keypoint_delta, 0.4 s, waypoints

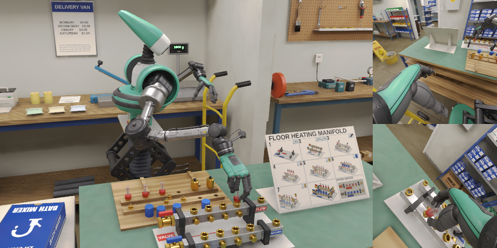R 181 590 1045, -2 100 0, 57 1 -82, 33, tips 15 23 125, 24 72 125, 6 70 125, -10 40 60, -22 40 55. L 97 461 1846, -25 84 -47, -86 3 52, 96, tips 15 12 123, 21 -106 124, 4 -106 125, -13 -107 122, -28 -104 102. Base. Camera 724, 0 31 95, 100 -1 0

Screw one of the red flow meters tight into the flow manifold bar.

R499516500485501486522499512t500499500i500500500m500501500r500500504l500500505 L500500500 B500500500
